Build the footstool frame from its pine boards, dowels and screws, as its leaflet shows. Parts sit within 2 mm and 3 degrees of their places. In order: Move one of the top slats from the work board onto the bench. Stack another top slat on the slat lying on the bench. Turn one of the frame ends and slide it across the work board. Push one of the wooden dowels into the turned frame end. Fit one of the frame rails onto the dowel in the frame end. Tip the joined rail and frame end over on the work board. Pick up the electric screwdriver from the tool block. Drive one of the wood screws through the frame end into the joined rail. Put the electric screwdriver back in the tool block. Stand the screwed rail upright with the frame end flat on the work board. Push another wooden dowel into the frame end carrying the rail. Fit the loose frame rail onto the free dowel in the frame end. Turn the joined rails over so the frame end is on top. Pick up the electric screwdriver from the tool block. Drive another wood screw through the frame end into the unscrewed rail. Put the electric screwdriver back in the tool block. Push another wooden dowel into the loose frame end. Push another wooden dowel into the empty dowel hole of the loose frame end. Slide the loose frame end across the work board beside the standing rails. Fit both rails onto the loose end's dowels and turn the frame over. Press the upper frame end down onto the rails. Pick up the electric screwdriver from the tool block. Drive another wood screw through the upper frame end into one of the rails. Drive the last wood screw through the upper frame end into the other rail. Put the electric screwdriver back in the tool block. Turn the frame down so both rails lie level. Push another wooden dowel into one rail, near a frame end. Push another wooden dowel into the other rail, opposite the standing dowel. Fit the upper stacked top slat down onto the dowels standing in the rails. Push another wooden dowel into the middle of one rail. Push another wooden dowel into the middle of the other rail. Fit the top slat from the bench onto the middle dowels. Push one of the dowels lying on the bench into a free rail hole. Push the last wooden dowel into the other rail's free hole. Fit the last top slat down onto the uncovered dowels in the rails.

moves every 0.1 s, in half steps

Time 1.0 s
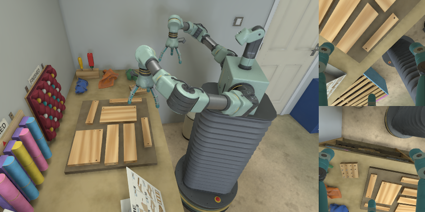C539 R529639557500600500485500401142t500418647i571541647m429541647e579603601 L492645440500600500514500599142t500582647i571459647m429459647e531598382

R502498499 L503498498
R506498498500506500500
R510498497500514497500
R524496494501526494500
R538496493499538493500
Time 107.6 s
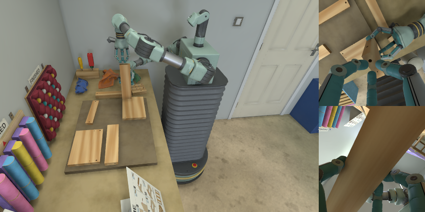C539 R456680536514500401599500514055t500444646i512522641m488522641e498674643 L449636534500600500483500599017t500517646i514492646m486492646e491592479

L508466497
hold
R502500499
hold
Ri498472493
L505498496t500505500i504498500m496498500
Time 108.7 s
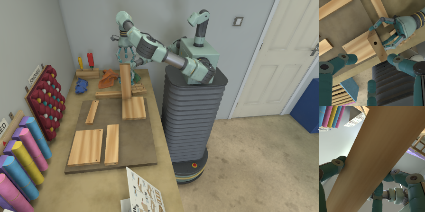C539 R456680536514500401599500514055t500444646i512522641m488522641e498674643 L456632528500600500483500599063t500541647i534481647m466480647e494588468

L616482405t500517500
L621480401
L622480400e552506384
L624480399
L622482400
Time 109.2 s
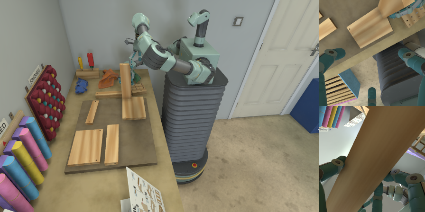C539 R456680536514500401599500514055t500444646i512522641m488522641e498674643 L483628505499600500483500599107t500562647i554469647m447470647e505588441

L614482406
L602484416
L579486436
L557490456
L531494478
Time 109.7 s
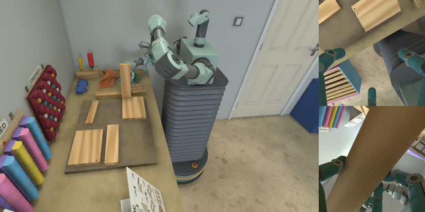C539 R456680536514500401599500514055t500444646i512522641m488522641e498674643 L504625488499600500483500599107t500562647i554469647m446469647e519588424

L514496492
hold
L502498499
hold
hold
R502502499 L503494500
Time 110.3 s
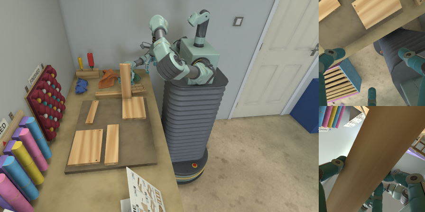C539 R456680536514500401599500514055t500444646i512522641m488522641e498674643 L505625487500600500483500599107t500562647i554469647m446469647e520588423

Re499494493 L503486500e496494501
Re501488492 L503478500e496484501
Re503480488 L502468499e496472498
Re503480485 L502462499e499464498
Re505476484 L502456499e499458498
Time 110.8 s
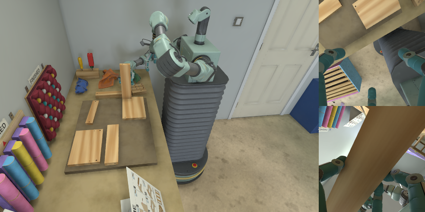C539 R456680536514500401599500514055t500444646i512522641m488522641e499671642 L505620487500600500483500599107t500562647i554469647m446469647e520584423

Re505474481 L503452500e499456498
Re505472481 L503450500e499454498
Re505474481 L503452500e499454498
Re502476480 L503456500e499458498
Re502478483 L503460500e499462498
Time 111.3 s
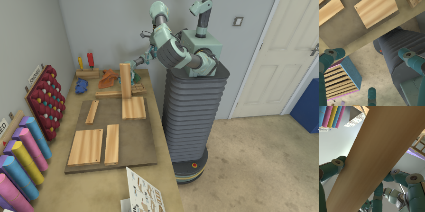C539 R456680536514500401599500514055t500444646i512522641m488522641e500665639 L505610487500600500483500599107t500562647i554469647m446469647e519573423

R502500499e501480484 L503466498e499468498
Re500486487 L503474498e499478498
L502484499e499486498
hold
L503496500
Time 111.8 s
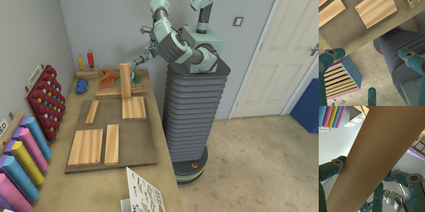C539 R456680536514500401599500514055t500444646i512522641m488522641e501662637 L505605487500600500483500599107t500562647i554469647m446469647e519568423

hold
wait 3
R503500500
R502500503 B500501501
R502500509 B500502502
R501500512 B501504502
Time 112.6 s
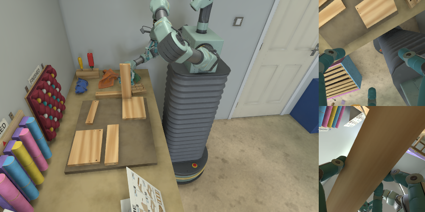C539 R456680536514500401599500514055t500444646i512522641m488522641e501662636 L505605487500600500483500599107t500562647i554469647m446469647e520568422

R501500514502502499500 B501505503
R502500519 B501506503
R502500522 B501507505
R502500526500502500500 B501508505
R502500529 B501509506
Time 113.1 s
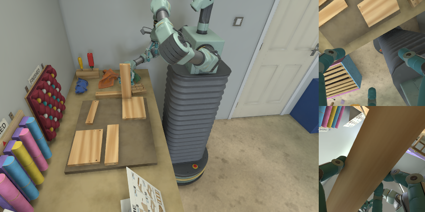C539 R456680535515500401599500515055t500444646i512522641m488522641e501661635 L506605483500600500482500598107t500562647i554469647m446469647e521568418

R502500532500504500500 B501510506
R501500534 B501511507
R501500537502504499500 B501512507
R502500539 B502513508
R503500543500504500500 B502513508
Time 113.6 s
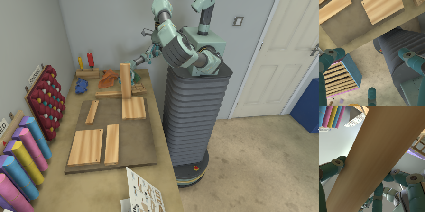C539 R456680535514500401599500514055t500444646i512522641m488522641e503659633 L508605476500600500479500598107t500562647i554469647m446469647e525568412

R502500544500504500500 B502514509
R501500547500504500500 B502515510
R501500550503504500500 B502516510
R501500550502504499500 B502516510
R502500552500504500500 B502517510
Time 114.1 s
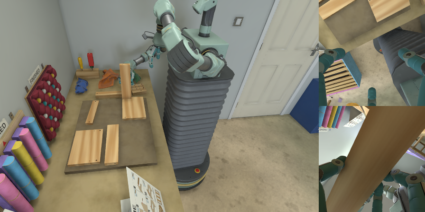C539 R456680535514500401599500514055t500444646i512522641m488522641e504657630 L510605466500600500476500597107t500562647i554469647m446469647e529568402

R503500556500504500500 B502517511
R503500556500504500500 B502518511
R501500557502504499500 B502518512
R503500559500504500500 B503518512
R501500560500506500500i499471493 B503518512
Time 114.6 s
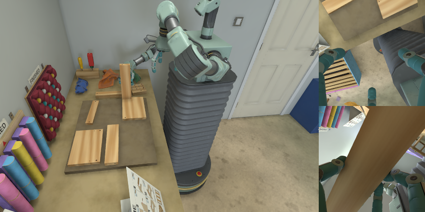C539 R456680535515500401599500515055t500444646i512522641m488522641e505653624 L513605456500600500473500596107t500562647i554469647m446469647e535568392

R501500560500506500500 B502519511
R499500561 B502519511
R501500560503504500500 B502519512
R502500562502504499500 B503518512
R501500560500506500500 B502519512
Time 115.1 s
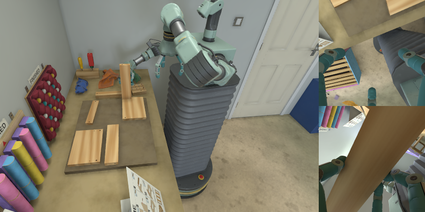C539 R456680534515500401599500515055t500444646i512522641m488522641e506649618 L518605443500600500468500595107t500562647i554469647m446469647e542568381

R501500560 B502518511
R501500560500504500500 B502518511
R503500559502504499500 B503517511
R501500557502506499500 B502518511
R500500556 B502517511
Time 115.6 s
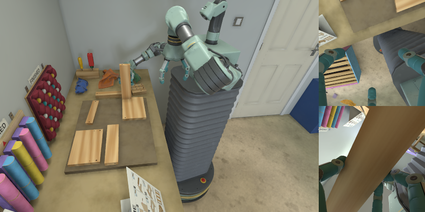C539 R456680534515500401599500515055t500444646i512522641m488522641e506645611 L522605432500600500465500594107t500562647i554469647m446469647e548568371

R502500554501504502500 B502517511
R503500553500504500500i489478490m511479490 B502516510
R502500549500504500500 B502515509
R503500546 B502514509
R504500545500502500500 B502514509
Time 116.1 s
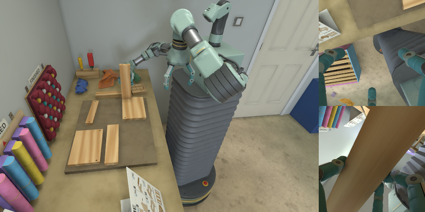C539 R456680534514500401599500514054t500445646i510523640m489523640e506642604 L526605422500600500462500592107t500562647i554469647m446469647e555568362

R503500543500502500500i492477492m509477492 B502513508
R505498539502502499500 B501512508
R503498536502502499500 B501511507
R503498533502502499500 B501511507
R503500530 B502510506
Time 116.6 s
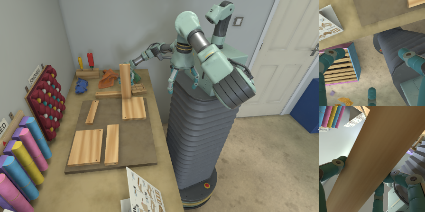C539 R456680534514500401599501514054t500445646i510523640m489523640e506641597 L530605415500600500459500591107t500562647i554469647m446469647e560568355

R504500528 B501509505
R504498522500502500500 B501507504
R503498518i493476491m509476491 B501506504
R505498516 B501505504
R503498513 B500504503
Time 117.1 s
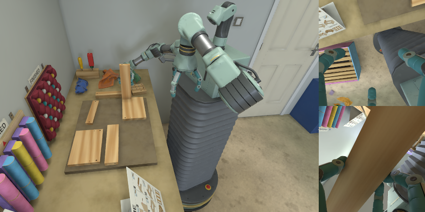C539 R456680534514500401599501514054t500445646i510523640m489523640e506640593 L532605410500600500458500591107t500562647i554469647m446469647e563568352

R503498508502500499500 B500503502
R504498505i493475492
hold
hold
Rm508475492
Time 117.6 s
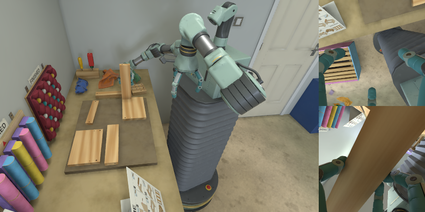C539 R456680534515500401599501515054t500445646i510523640m489523640e506640592 L532605409500600500457500590107t500562647i554469647m446469647e564568351

hold
hold
R505480486508500501500i494474492m508475491
R508462474517500502500
R510438464528500506500
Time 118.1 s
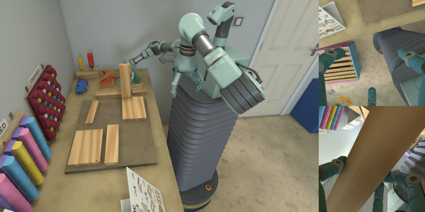C539 R456677532515506401599501515054t500445646i511523641m490523640e506636595 L532605410500600500457500590107t500562647i554469647m446469647e564568351

R510424464533500507500
R507414482542500508500
R502412503545502508500
R499414521549500510500
R498422524547500509500i492474490m506475492
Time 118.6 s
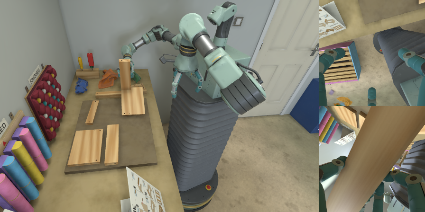C539 R456662531513539409599501515054t500444646i511523641m490523640e509610603 L532605409500600500457500590107t500562647i554469647m446469647e564568351

R501434507545500508500
R505446486542500508500
R513458452541498507500
R516464427541498507500
R520470408538498506500
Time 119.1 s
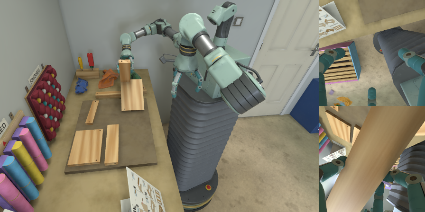C539 R458653524511566426599502517054t500444646i511523641m490523640e511599603 L532605409500600500457500590107t500562647i554469647m446469647e564568351

R522476404538500506500e451620470
R519484404539502508500
R517488401542502508500
R517496398542502508500i493474490m505475492
R519504394542502508500
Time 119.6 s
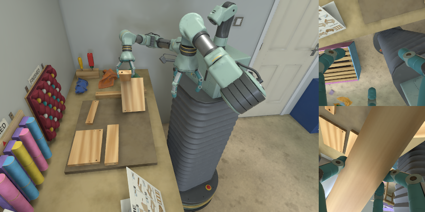C539 R461650503507585448599502517054t500444646i511523641m490523640e496623591 L533604410500600500457500590107t500562647i554469647m446469647e564568351

R518516392543502507500
R519524394545500506500
R517534398544500504500i491478491m509478492
R519544404544500504500
R517552408544500504500
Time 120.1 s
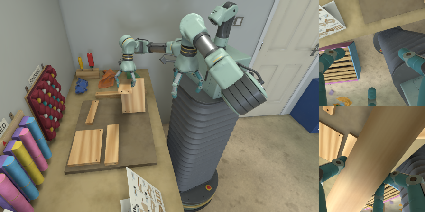C539 R464653480499597477598505517054t500445646i508524639m490523640e474624562 L533605409500600500457500590107t500562647i554469647m446469647e563568351

R519560414545500503500i494477493
R519568417546502500500e456476352
R518576422547502499500e468468351
R515582428547502499500e479462352
R515586435547502499500e492470349
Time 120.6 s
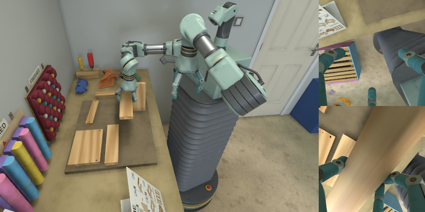C539 R468667461495599510598503518054t500445646i508524639m490523640e464617529 L533605408500600500457500590107t500562647i554469647m446469647e563568351

R513576432544502504500i494477493e504478345
R517576434544502504500e519492341
R516580439545502506500e531500344
R514578446542502505500e542510351
R510570457536500505500
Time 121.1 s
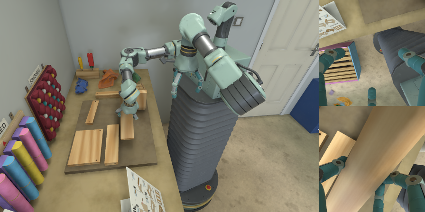C539 R470681449491592539598502518054t500445646i508524639m491523640e468613495 L533605409500600500457500590107t500562647i554469647m446469647e563568351

R507558469528500504500
R505544481520502502500
R503536488514502502500
R504532492514502502500
R504530492514500502500
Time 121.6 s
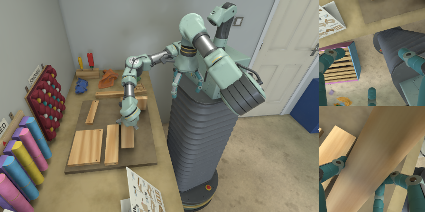C539 R471692443489583555598501518054t500445646i508524639m491523640e476618478 L533605409500600500457500590107t500562647i554469647m446469647e564568351

R505526491512500503500
R504522492510500503500
R504514495
R502504499503500500500
hold
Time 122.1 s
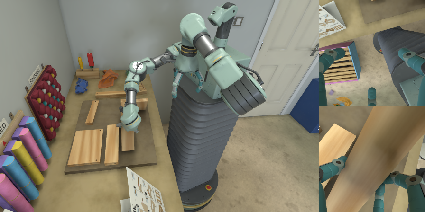C539 R471696441488579560598502518054t500445646i508524639m492524640e481621471 L533605409500600500457500590107t500562647i554469647m446469647e564568351

hold
hold
R501496502500500500500
hold
hold
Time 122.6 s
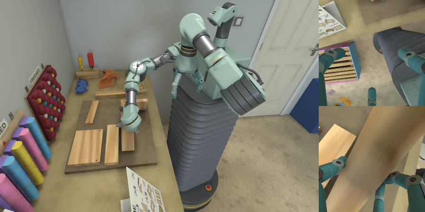C539 R471696441487579560598502518054t500445646i508524639m492524640e481621471 L533605409500600500457500590107t500562647i554469647m446469647e564568351

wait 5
Rm507476492
Rt500522498i495489497m505488496
Rt500501500i499500500m501500500
Rt500499500i501501500m499501500
Rt500497500i503501500m497501500
Rt500497500i504501500m496501500
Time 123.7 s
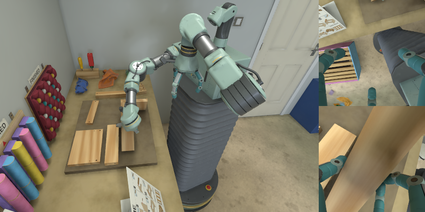C539 R471696441488579560598502518059t500442646i508526639m490526640e481621471 L533605409500600500457500590107t500562647i554469647m446469647e564568351

R501498504t500493500i516503503m486505502
Rt500486500i539509506m465510505
Rt500487500i538509506m464510505
Rt500494500i528506503m472506503
Rt500501501i514499501m484499501
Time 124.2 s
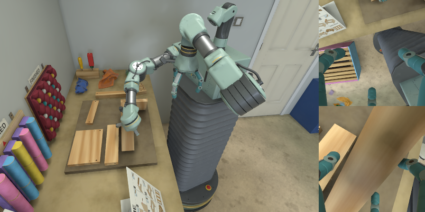C539 R471696441488579560598502518110t500429646i548534646m453535646e481621471 L533605409500600500457500590107t500562647i554469647m446469647e564568351

Rt500505501m492496501
Rt500507500i504497500
Rt500507500i502499500m498498500
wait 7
R503492498
R506480488
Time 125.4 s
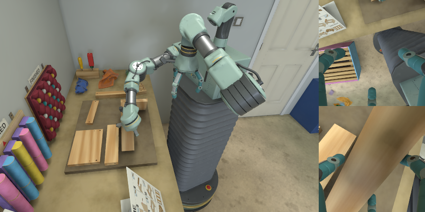C539 R471696441488579560598502518108t500437647i553531646m447531647e481621471 L533605409500600500457500590107t500562647i554469647m446469647e564568351

R509466475499500498500
R508456468
R511442469494500499500
R514426476486500498500
R521404494474500495500
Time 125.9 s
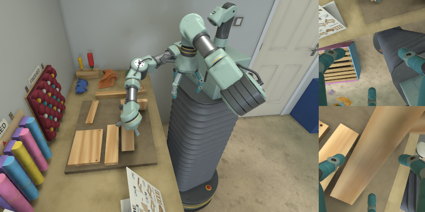C539 R473686434488581558598501518108t500437647i553531646m447531647e483614467 L533605408500600500457500590107t500562647i554469647m446469647e564568351

R526384520463500491500
R530370545454500490500
R536364566449500489500e428452652
R536368576446500489500e440472658
R534378577447500488500e453492658
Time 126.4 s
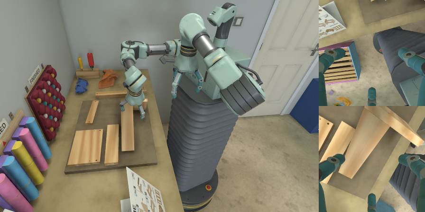C539 R480659442494596527598501518108t500437647i553531646m447531647e468601495 L532605409500600500457500590107t500562647i554469647m446469647e564568351

R527400568453500488500
R519430551463502491500
R512462531475502494500
R507482515
hold
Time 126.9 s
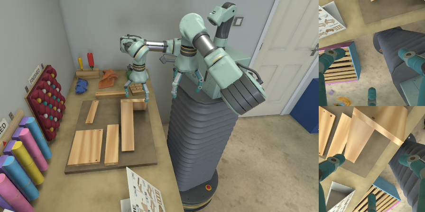C539 R484645451499600500598501517108t500437647i553531646m447531647e463603516 L532605409500600500457500590107t500562647i554469647m446469647e564568351

hold
R503498500
hold
hold
hold
R501500504
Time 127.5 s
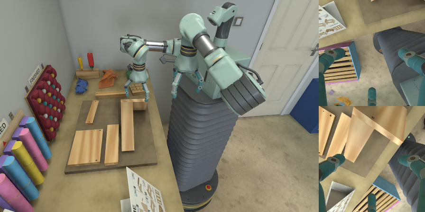C539 R484645451500600501598500517108t500437647i553531646m447531647e463602516 L533605409500600500457500590107t500562647i554469647m446469647e564568351

hold
hold
hold
hold
B497494505
B492484515
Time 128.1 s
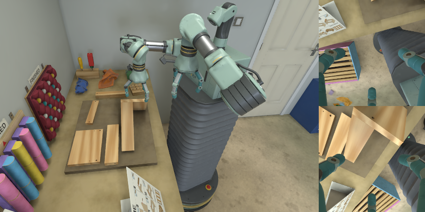C539 R484645451500600501598500518108t500437647i553531646m447531647e463603516 L533605409500600500457500590107t500562647i554469647m446469647e564568351

B486470528
B481458539
R503496518497500500500 B477447547
B474441552
B473439555
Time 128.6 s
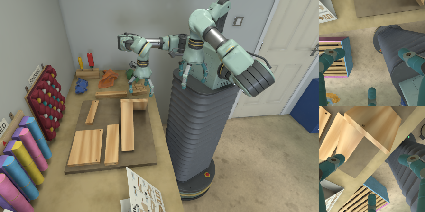C539 R488645464500600500595500533108t500437647i553531646m447531647e458603524 L543604429500600500444500583107t500562647i554469647m446469647e579568373

B474440555
B476444551
B479452544
B483463535
B488475524
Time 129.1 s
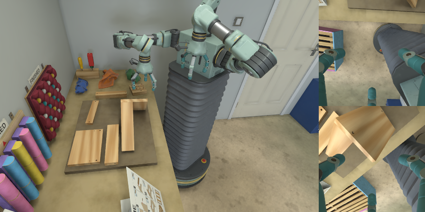C539 R489645475500600500588500547108t500437647i553531646m447531647e451603529 L548604449500600500432500573107t500562647i554469647m446469647e596568401

B494488511
hold
B500500500
B499498502
B499497503
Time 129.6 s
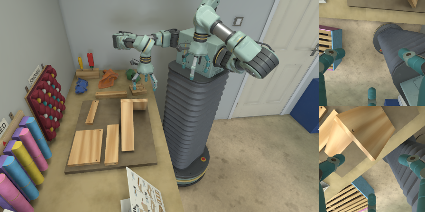C539 R490645474500600500588500548108t500437647i553531646m447531647e450603530 L550605449500600501431500572107t500562647i554469647m446469647e598568405

B498496503
R497496512 B498495504
B497493505
B497493506
B496493507
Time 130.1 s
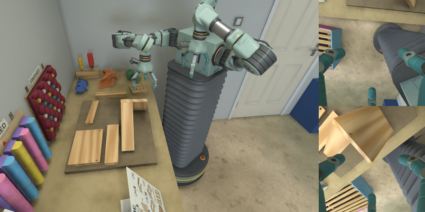C539 R489645477500600500587500550108t500437647i553531646m447531647e449603531 L550605453500600500430500571107t500562647i554469647m446469647e598568408

B496493508
B496492508
B496491508
B496491508
B495490509
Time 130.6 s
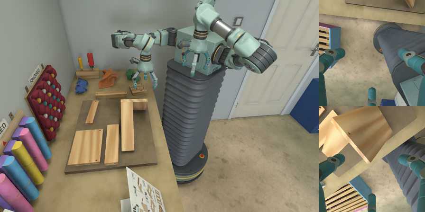C539 R490645478500600500585500552108t500437647i553531646m447531647e447603531 L551605456500600500428500569107t500562647i554469647m446469647e600568413

B495490509
B495489510
B495490510
B495489510
B495490509
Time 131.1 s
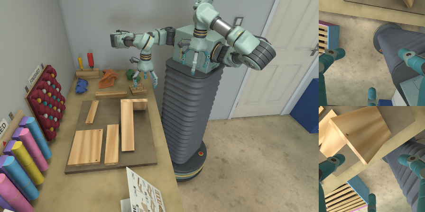C539 R490645481500600500584500555108t500437647i553531646m447531647e446603532 L551605461500600500425500566107t500562647i554469647m446469647e603568419

B495489510
B495490510
B495490510
B495490509
B495490508
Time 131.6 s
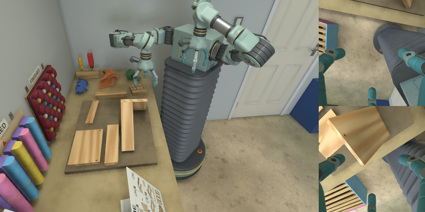C539 R490645483500600500582500557108t500437647i553531646m447531647e444603533 L552605465500600500423500564107t500562647i554469647m446469647e605568425

B496491508
B496492508
B496492508
B496493506
B497494506
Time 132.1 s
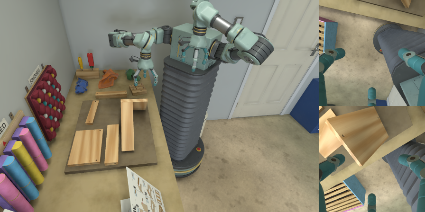C539 R490645485500600500580500560108t500437647i553531646m447531647e443603534 L552605469500600500422500562107t500562647i554469647m446469647e606568431

B497494505
B498495505
B498496503
B499497503
B499497502
